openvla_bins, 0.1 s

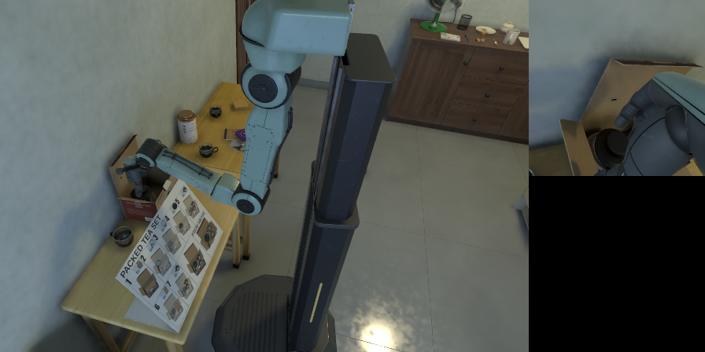R -479 35 1336, -18 77 61, -55 -59 59, 43, tips 19 14 150, 21 100 151, 6 52 100, -13 49 79. Base. Camera 1881, 4 -73 -68

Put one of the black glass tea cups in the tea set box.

128 128 128 128 128 128 227 128 123 127 131 129 128 129 150 134 128 128 128 128 128 128
